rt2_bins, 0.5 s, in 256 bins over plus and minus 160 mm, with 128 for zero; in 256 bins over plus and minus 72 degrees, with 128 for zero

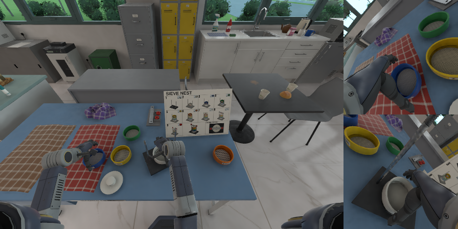R 457 59 843, 0 1 -100, 88 47 0, 96, tips 15 -25 115, 21 119 116, 4 119 117, -13 120 114, -28 113 95. L 438 431 842, 0 0 -100, -98 -22 0, 96, tips 16 27 114, 21 -121 115, 4 -121 116, -12 -122 112, -28 -115 94. Base. Head 0 45. Camera 114 2 1495, 71 0 -71, 0 -100 0

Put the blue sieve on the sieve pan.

0 111 119 153 128 128 128 0 128 128 128 128 128 128 128 128 128 128 128 128 128 128 128 128 128 128 128 128 128 0 128 128 128 128 128 128 128 128 128 128 128 128 128 128 128 128 128 128 128 128
